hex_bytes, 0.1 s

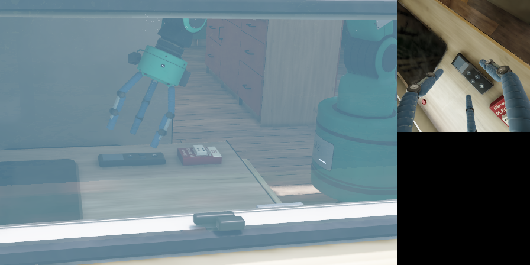R -132 451 1290, -37 90 -23, -8 22 97, 105. Camera 519, 1 32 95, 100 -4 0

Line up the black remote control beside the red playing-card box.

7D08236FF800800800000
